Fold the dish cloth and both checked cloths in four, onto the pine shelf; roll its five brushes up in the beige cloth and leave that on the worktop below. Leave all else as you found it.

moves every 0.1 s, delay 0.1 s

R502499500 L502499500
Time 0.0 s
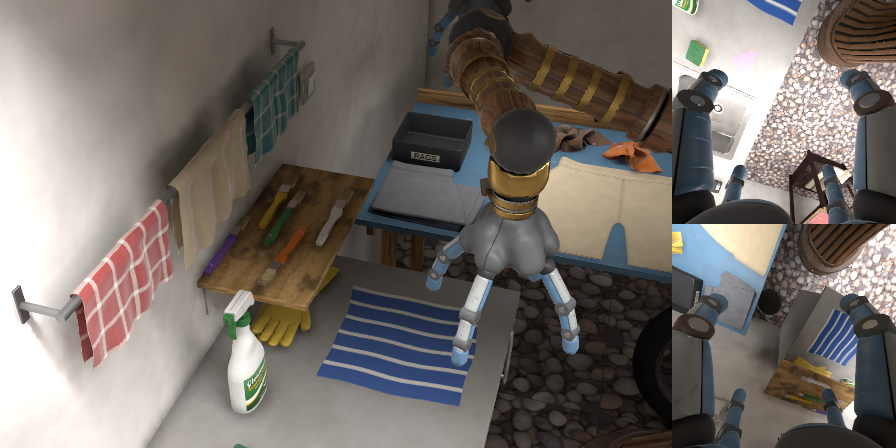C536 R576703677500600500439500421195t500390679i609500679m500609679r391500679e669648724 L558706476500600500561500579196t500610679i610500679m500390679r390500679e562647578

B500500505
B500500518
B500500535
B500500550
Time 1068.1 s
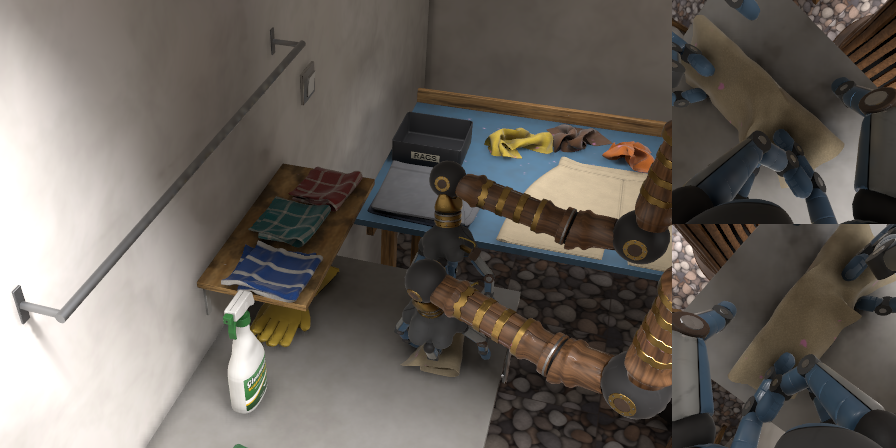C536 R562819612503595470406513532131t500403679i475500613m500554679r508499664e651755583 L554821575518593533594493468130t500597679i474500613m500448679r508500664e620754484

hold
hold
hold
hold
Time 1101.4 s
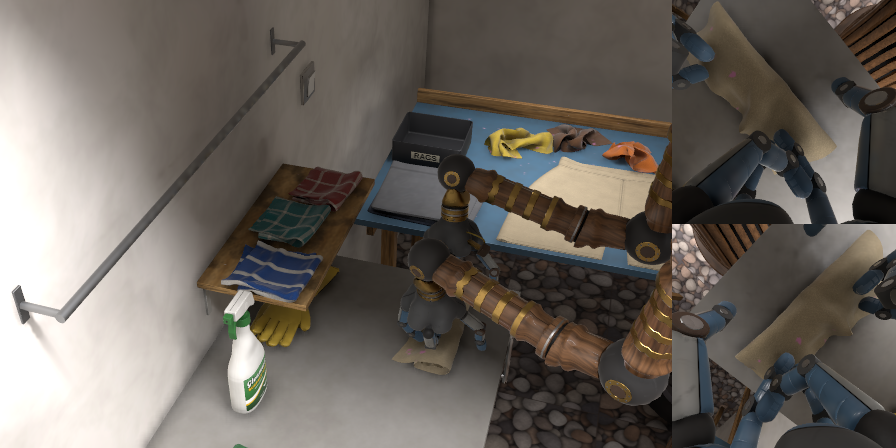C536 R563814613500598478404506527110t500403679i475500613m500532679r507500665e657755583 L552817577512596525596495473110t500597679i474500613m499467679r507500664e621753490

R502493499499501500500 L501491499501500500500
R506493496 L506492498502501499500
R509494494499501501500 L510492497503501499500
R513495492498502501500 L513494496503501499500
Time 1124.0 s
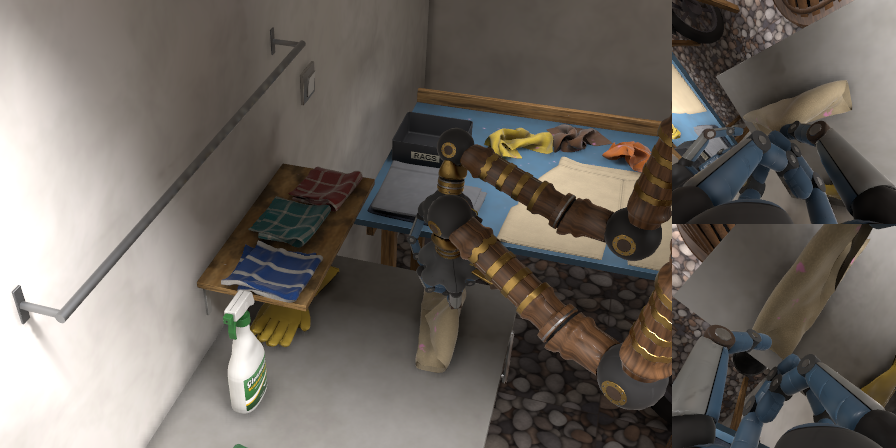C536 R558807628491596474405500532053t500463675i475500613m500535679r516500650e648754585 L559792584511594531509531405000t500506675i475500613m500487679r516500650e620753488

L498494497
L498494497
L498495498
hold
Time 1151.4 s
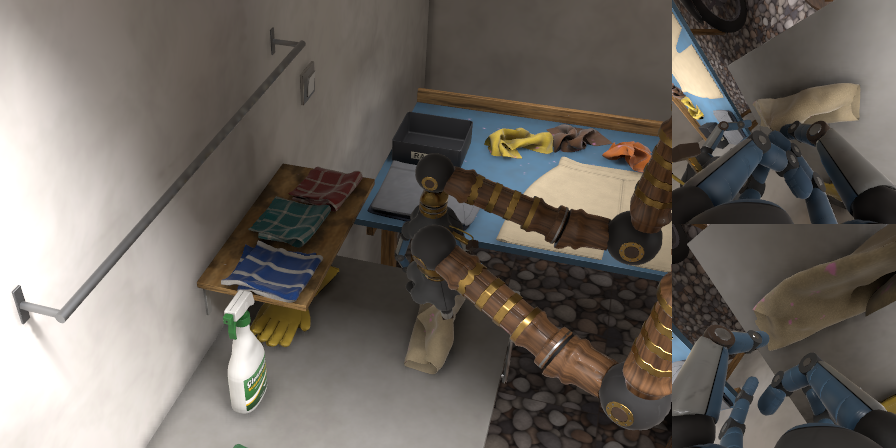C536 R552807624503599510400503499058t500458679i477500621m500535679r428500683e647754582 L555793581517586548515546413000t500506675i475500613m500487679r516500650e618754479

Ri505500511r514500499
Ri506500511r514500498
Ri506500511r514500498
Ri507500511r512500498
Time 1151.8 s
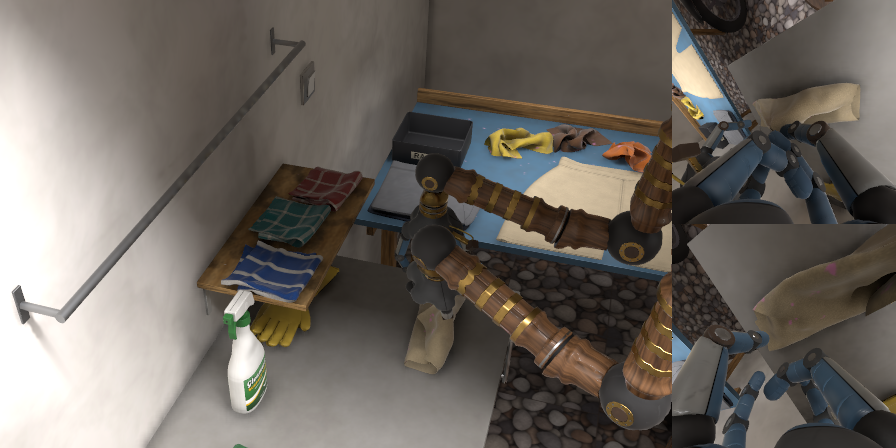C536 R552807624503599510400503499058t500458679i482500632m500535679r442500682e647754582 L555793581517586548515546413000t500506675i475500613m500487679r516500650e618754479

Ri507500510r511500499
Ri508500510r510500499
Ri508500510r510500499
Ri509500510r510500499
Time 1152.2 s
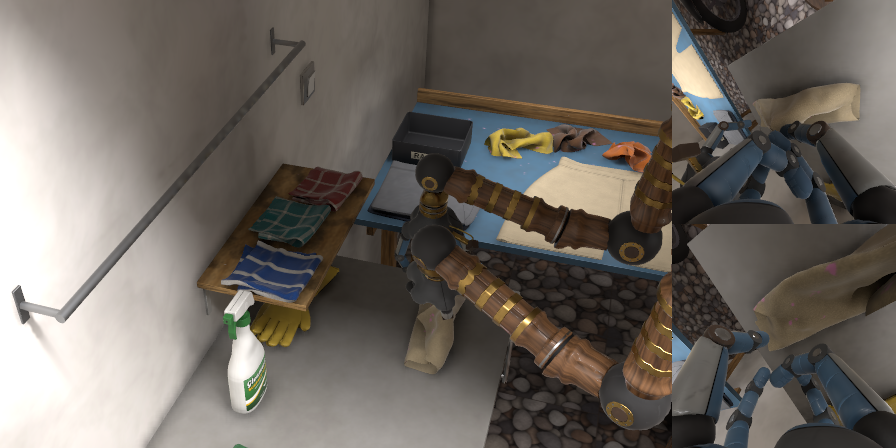C536 R552807624503599510400503499058t500458679i491500646m500535679r457500680e647754582 L555793581517586548515546413000t500506675i475500613m500487679r516500650e618754479

Ri509500509r507500499
Ri510500509
Ri510500509
Ri510500508
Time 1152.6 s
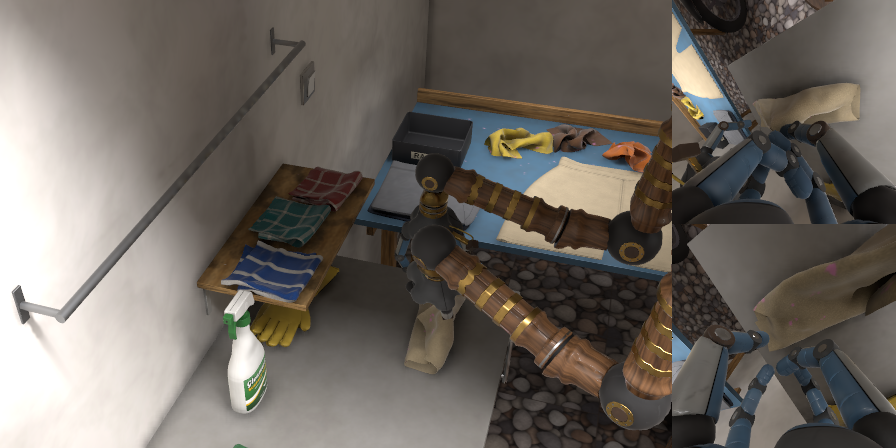C536 R552807624503599510400503499058t500458679i501500657m500535679r465500679e647754582 L555793581517586548515546413000t500506675i475500613m500487679r516500650e618754479

Ri511500508
Ri511500508
Ri512500507
Ri512500507
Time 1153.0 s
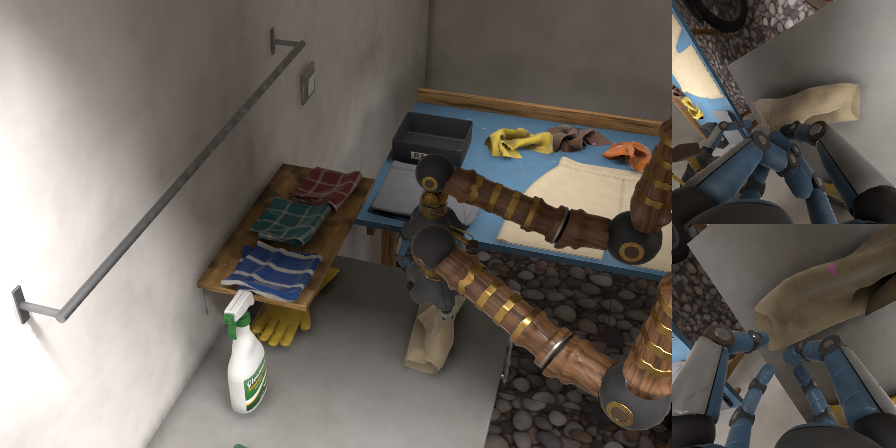C536 R552807624503599510400503499058t500458679i512500666m500535679r465500679e647754582 L555793581517586548515546413000t500506675i475500613m500487679r516500650e618754479

Ri512500506
Ri513500506
Ri513500506
Ri513500505
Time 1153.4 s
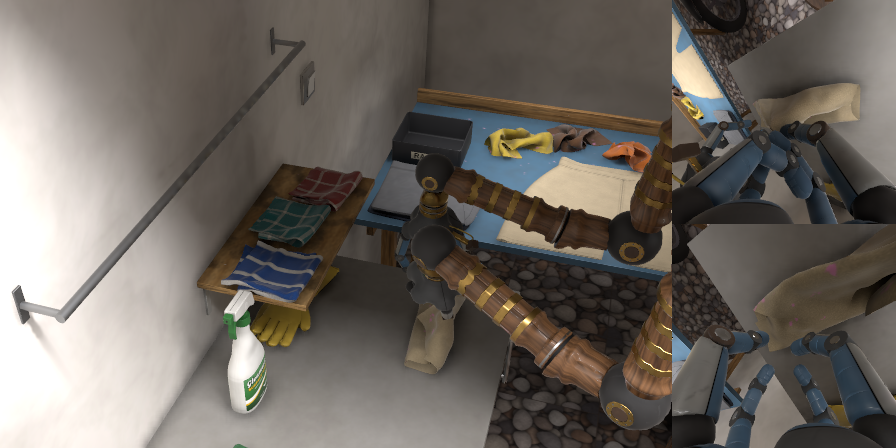C536 R552807624503599510400503499058t500458679i526500674m500535679r465500679e647754582 L555793581517586548515546413000t500506675i475500613m500487679r516500650e618754479

Ri513500505
Ri514500504
Ri514500504
Ri514500503
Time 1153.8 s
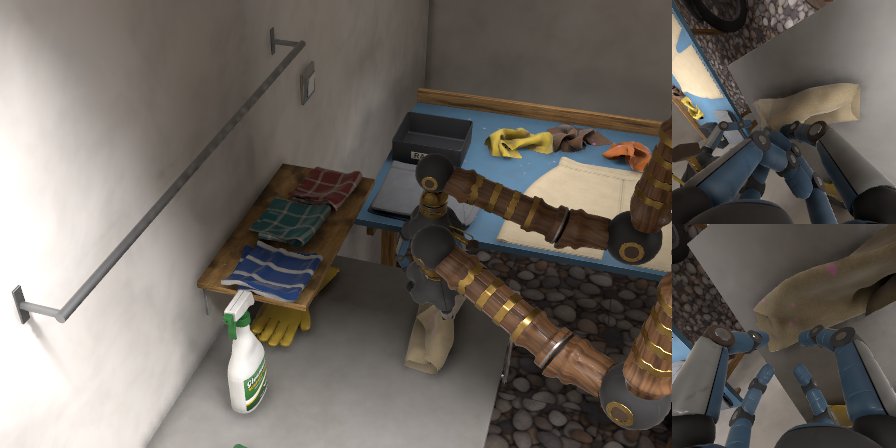C536 R552807624503599510400503499058t500458679i544500680m500535679r465500679e647754582 L555793581517586548515546413000t500506675i475500613m500487679r516500650e618754479

Ri514500502
Ri514500502
Ri515500501
Ri515500501
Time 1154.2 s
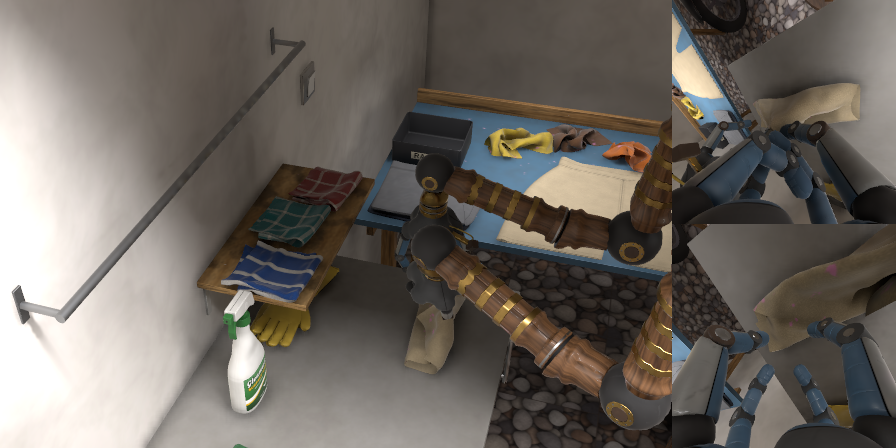C536 R552807624503599510400503499058t500458679i559500683m500535679r465500679e647754582 L555793581517586548515546413000t500506675i475500613m500487679r516500650e618754479

Ri515500500
Ri514500499
Ri512500499
Ri511500498
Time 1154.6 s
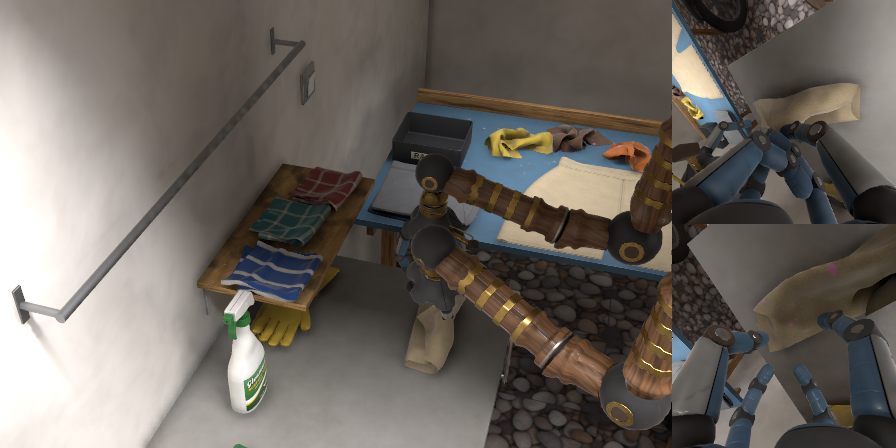C536 R552807624503599510400503499058t500458679i578500684m500535679r465500679e647754582 L555793581517586548515546413000t500506675i475500613m500487679r516500650e618754479

Ri511500498
Ri510500497
Ri510500497
Ri508500497
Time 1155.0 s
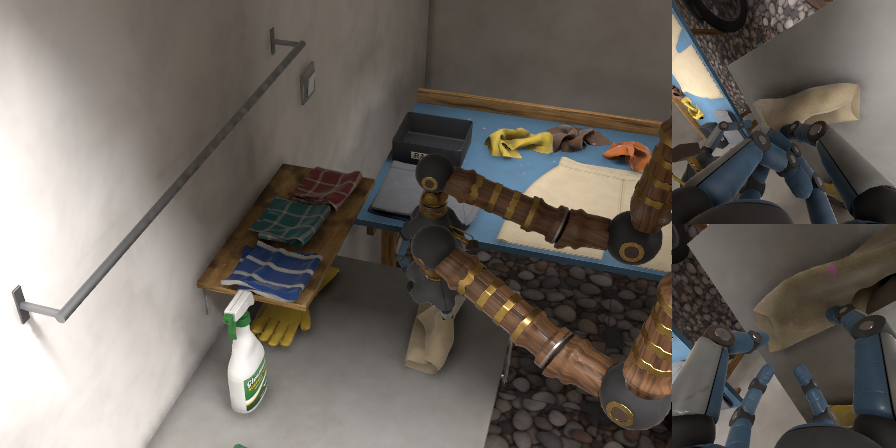C536 R552807624503599510400503499058t500458679i589500682m500535679r465500679e647754582 L555793581517586548515546413000t500506675i475500613m500487679r516500650e618754479

R499502499i506500498
R498505499
R497505499
R497505500
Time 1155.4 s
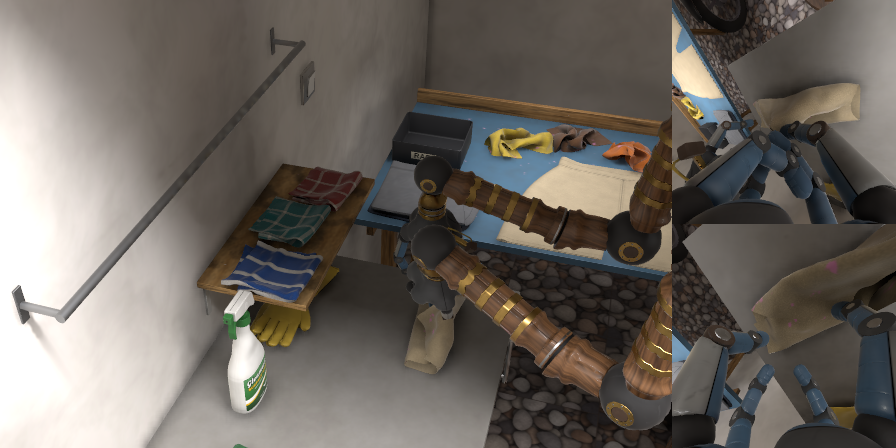C536 R551809624503599510400503499058t500458679i597500679m500535679r465500679e647754582 L555793581517586548515546413000t500506675i475500613m500487679r516500650e618754479

R497505500
R498504499
R499501499501500500500
hold
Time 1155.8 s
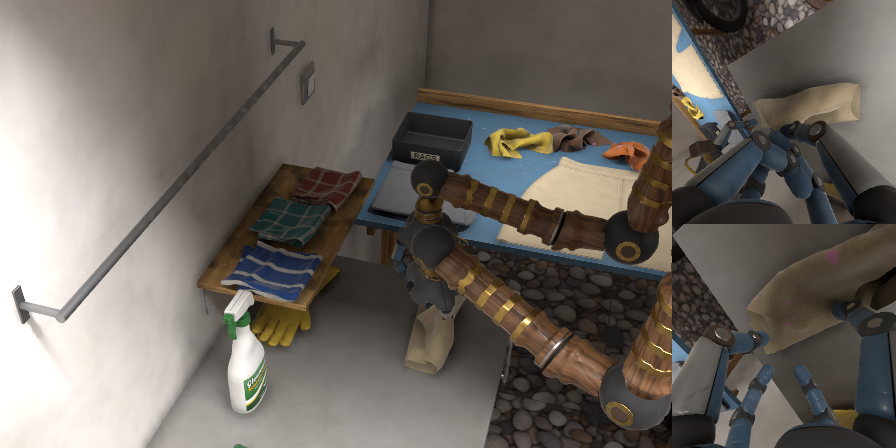C536 R550811624503599510400503499058t500458679i597500679m500535679r465500679e645754582 L555793581517586548515546413000t500506675i475500613m500487679r516500650e618754479

hold
hold
R501500499
hold
hold
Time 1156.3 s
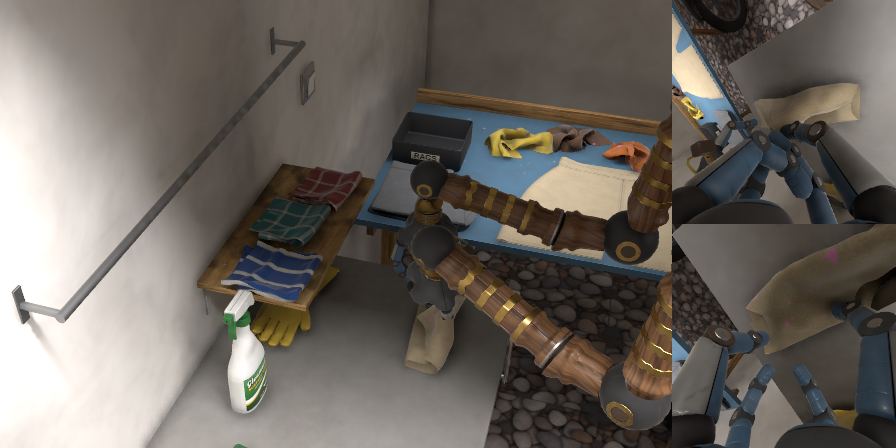C536 R550811624503599510400503499058t500458679i597500679m500535679r465500679e645754582 L555793581517586548515546413000t500506675i475500613m500487679r516500650e618754479

hold
hold
hold
hold
R501500499
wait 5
R501500500
hold
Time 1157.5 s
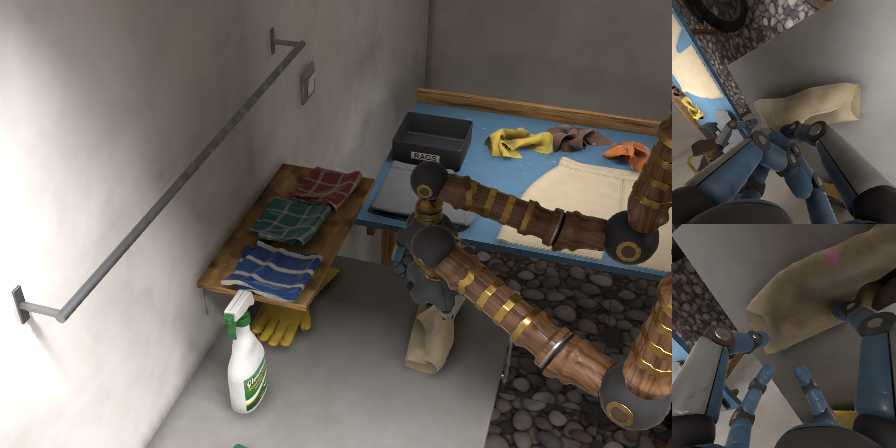C536 R550812624503599510400503499058t500458679i597500679m500535679r465500679e646754582 L555793581517586548515546413000t500506675i475500613m500487679r516500650e618754479

hold
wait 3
R500500499
hold
R501500499
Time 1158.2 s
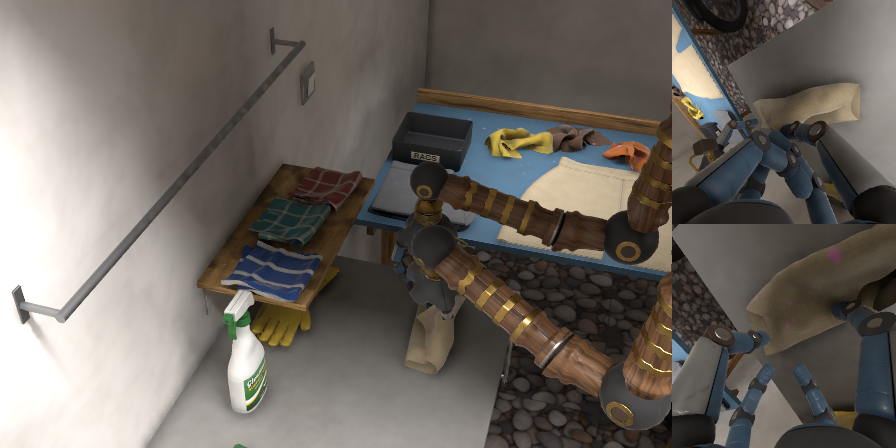C536 R550812624503599510400503499058t500458679i597500679m500535679r465500679e645754582 L555793581517586548515546413000t500506675i475500613m500487679r516500650e618754479

hold
R501500499
hold
R501500499
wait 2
R501500499
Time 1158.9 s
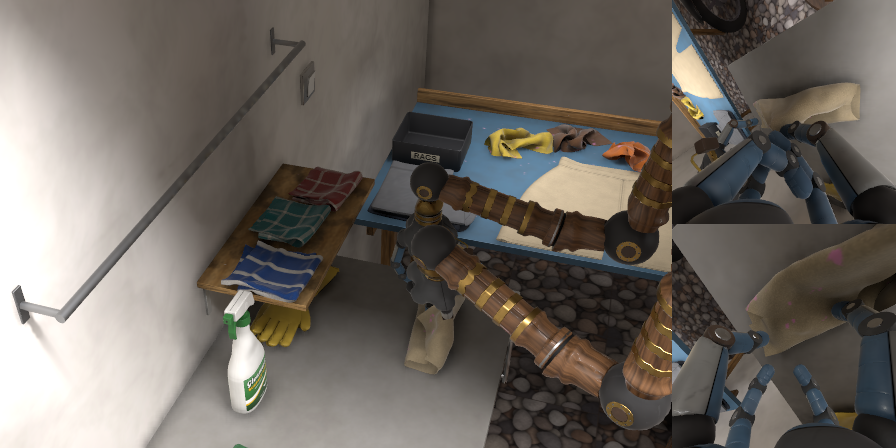C536 R550813624503599510400503499058t500458679i597500679m500535679r465500679e646754582 L555793581517586548515546413000t500506675i475500613m500487679r516500650e618754479

hold
hold
hold
R500500499
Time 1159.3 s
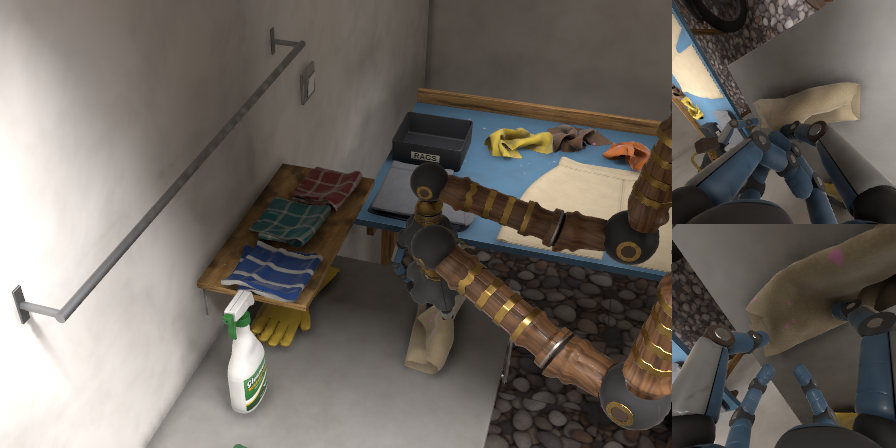C536 R550813624503599510400503499058t500458679i597500679m500535679r465500679e646754582 L555793581517586548515546413000t500506675i475500613m500487679r516500650e618754479

hold
R501500499
hold
hold
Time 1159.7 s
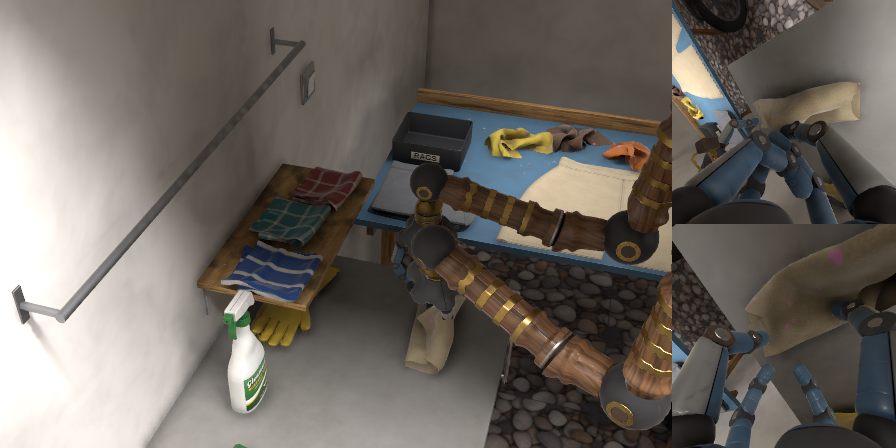C536 R550813624503599510400503499058t500458679i598500678m500535679r465500679e645754582 L555793581517586548515546413000t500506675i475500613m500487679r516500650e618754479

hold
hold
R501501499
hold
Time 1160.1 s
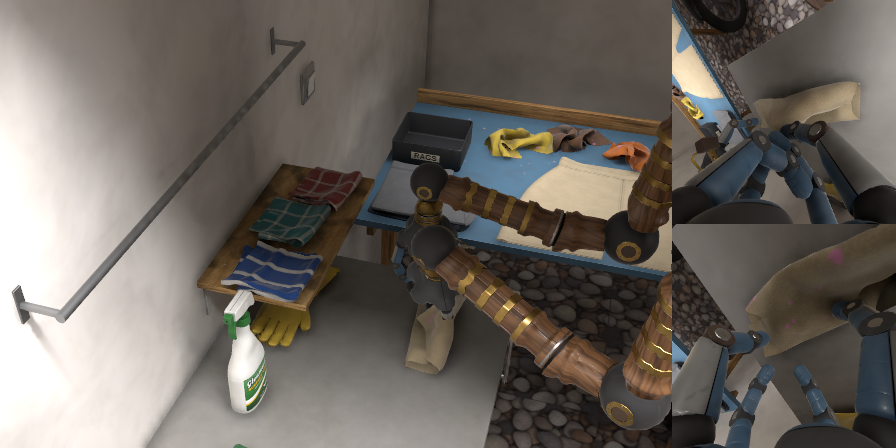C536 R550813624503599510400503499058t500458679i598500678m500535679r465500679e646754582 L555793581517586548515546413000t500506675i475500613m500487679r516500650e618754479

R501500499
Ri499500501
R500499499i499500501
Ri498499501
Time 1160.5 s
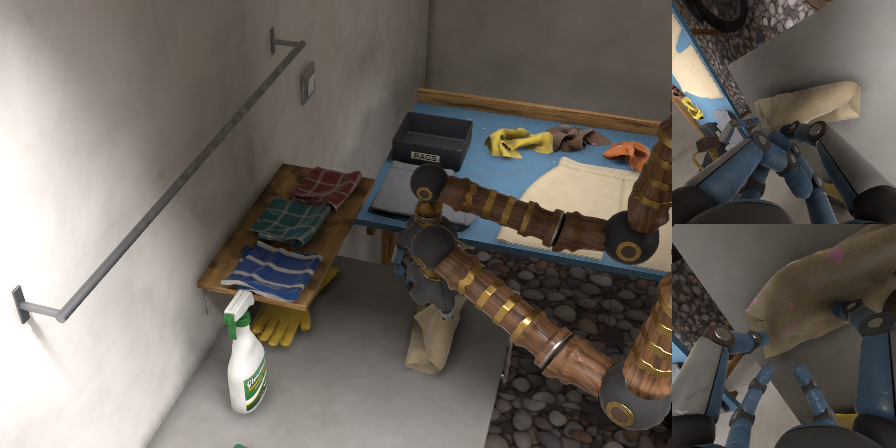C536 R550813624503599510400503499058t500458679i598500679m500535679r465500679e646754582 L555793581517586548515546413000t500506675i475500613m500487679r516500650e618754479

Ri499499500
hold
hold
hold
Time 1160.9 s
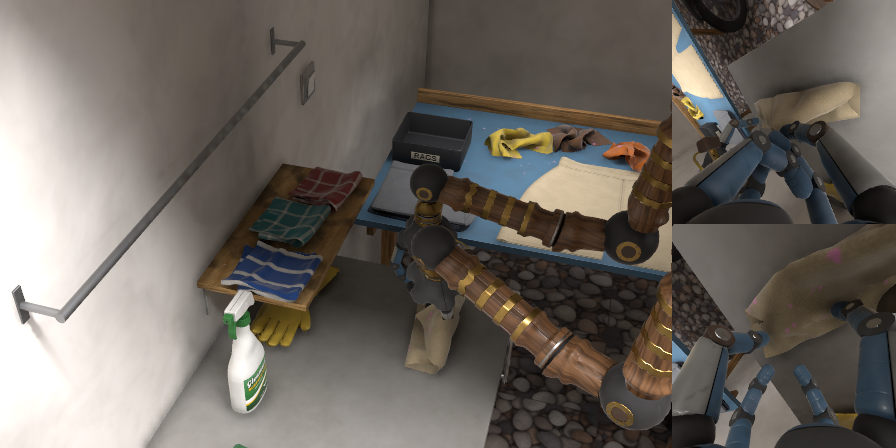C536 R550813624503599510400503499058t500458679i597500679m500535679r465500679e646754582 L555793581517586548515546413000t500506675i475500613m500487679r516500650e618754479

Ri501500500
hold
hold
hold
hold
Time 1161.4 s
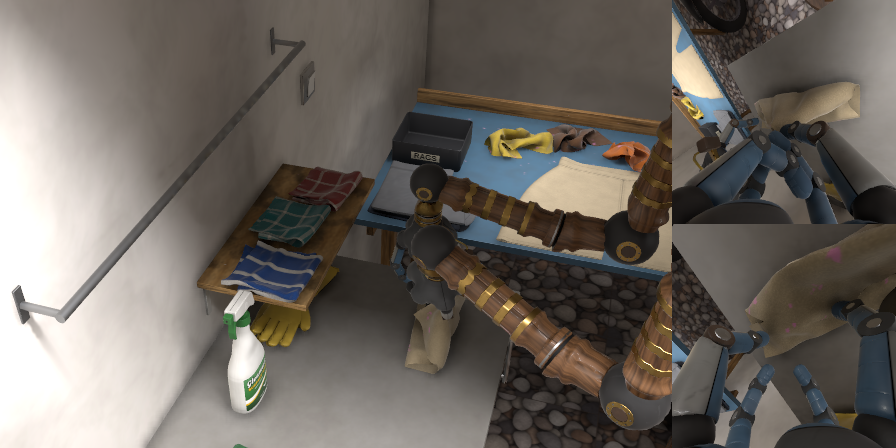C536 R550813624503599510400503499058t500458679i597500679m500535679r465500679e646754582 L555793581517586548515546412000t500506675i475500613m500487679r516500650e618754479

hold
hold
hold
hold
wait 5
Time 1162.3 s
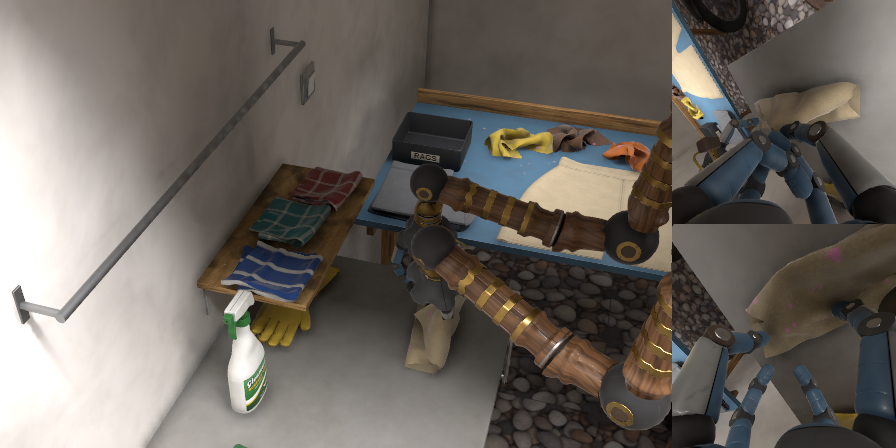C536 R550813624503599510400503499058t500458679i598500679m500535679r465500679e646754582 L555793581517586548515546413000t500506675i475500613m500487679r516500650e618754479

hold
hold
hold
hold
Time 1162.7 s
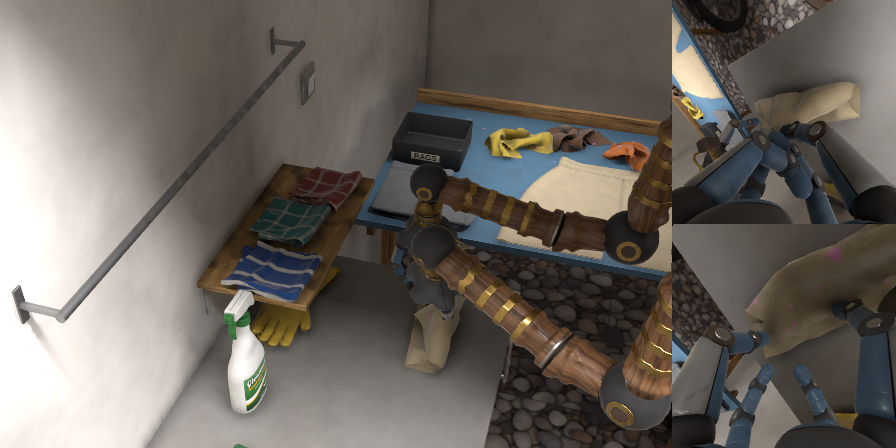C536 R550813624503599510400503499058t500458679i598500679m500535679r465500679e646754582 L555793581517586548515546413000t500506675i475500613m500487679r516500650e618754479

hold
hold
hold
hold
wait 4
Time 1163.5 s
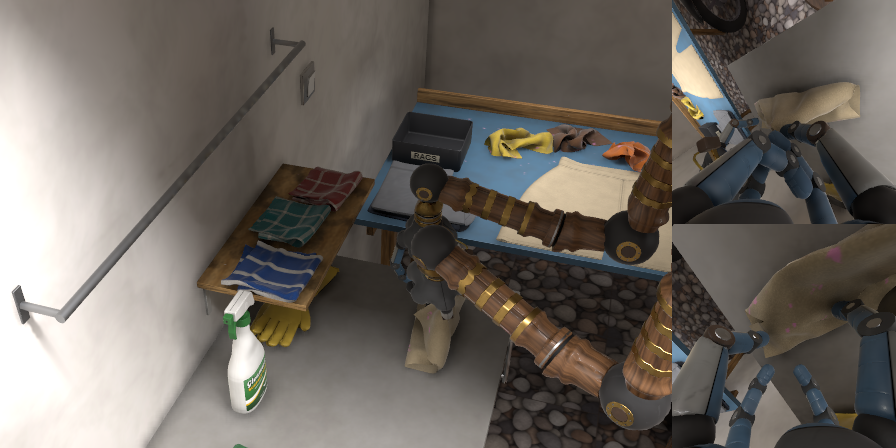C536 R550813624503599510400503499058t500458679i598500679m500535679r465500679e646754582 L555793581517586548515546413000t500506675i475500613m500487679r516500650e618754479

hold
hold
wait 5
R501500499
hold
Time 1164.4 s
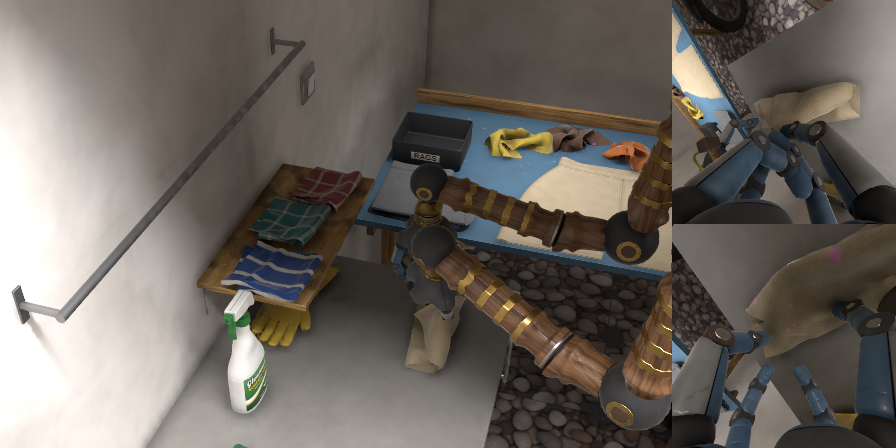C536 R550813624503599510400503499058t500458679i598500679m500535679r465500679e646754582 L555793581517586548515546413000t500506675i475500613m500487679r516500650e618754479

R501500499
Ri499500500
R501500500i499501500
hold
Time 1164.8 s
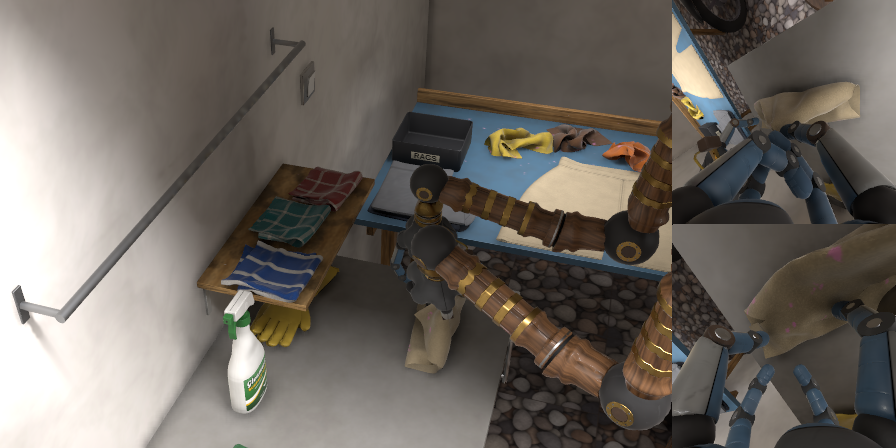C536 R550813624503599510400503499058t500458679i597500679m500535679r465500679e646754582 L555793581517586548515546413000t500506675i475500613m500487679r516500650e618754479

R501500499
Ri500499500
hold
R501500499
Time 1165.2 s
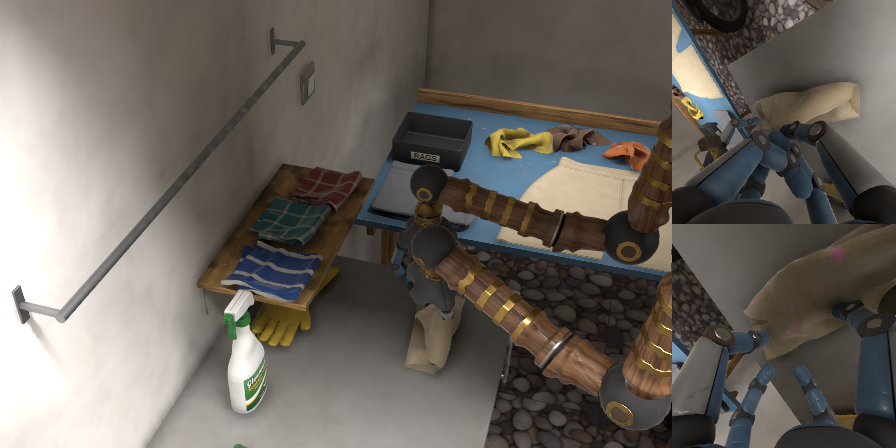C536 R550814624503599510400503499058t500458679i597501679m500535679r465500679e646754582 L555793581517586548515546413000t500506675i475500613m500487679r516500650e618754479

hold
R501500499
hold
R501500499
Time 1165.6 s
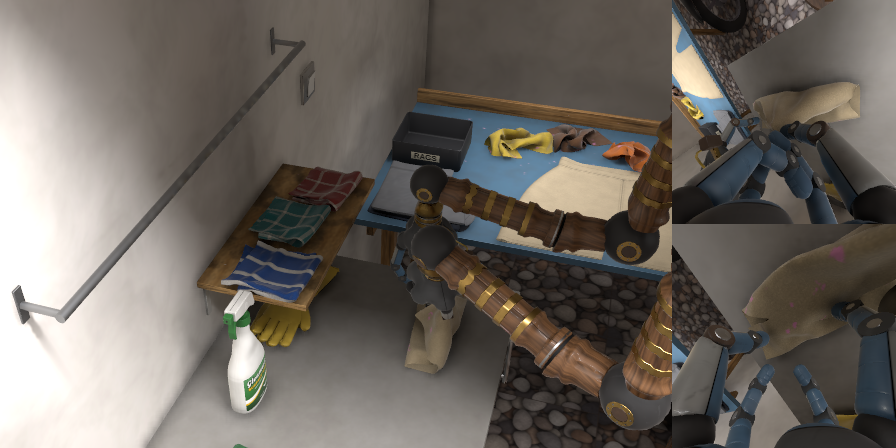C536 R550814624503599510400503499058t500458679i597500679m500535679r465500679e646754582 L555793581517586548515546413000t500506675i475500613m500487679r516500650e618754479

hold
R500500499
hold
hold
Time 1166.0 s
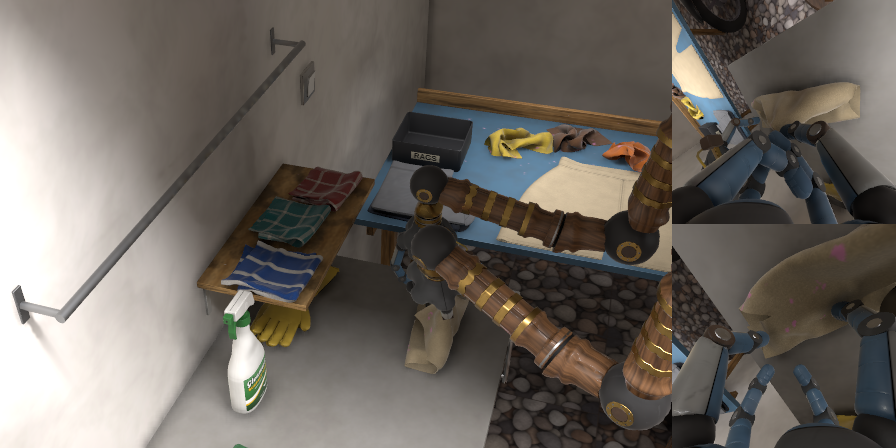C536 R550814624503599510400503499058t500458679i597500679m500535679r465500679e646754582 L555793581517586548515546413000t500506675i475500613m500487679r516500650e618754479

R501500499
hold
hold
hold
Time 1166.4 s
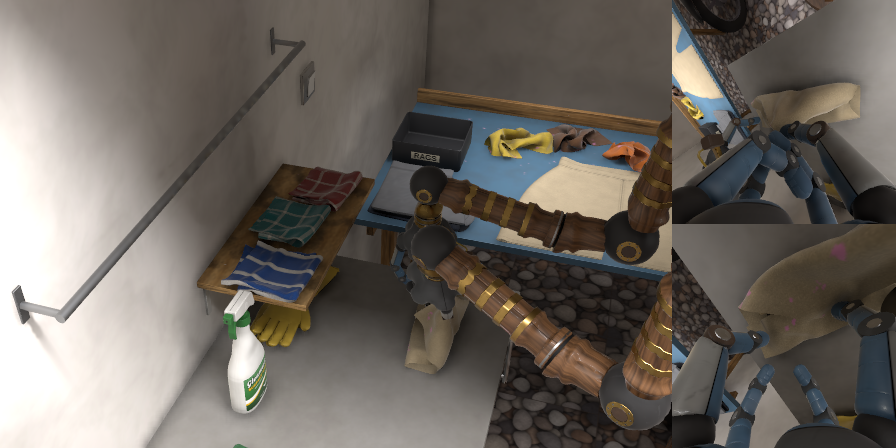C536 R550815624503599510400503499058t500458679i597500679m500535679r465500679e646754582 L555793581517586548515546413000t500506675i475500613m500487679r516500650e618754479

hold
hold
hold
hold
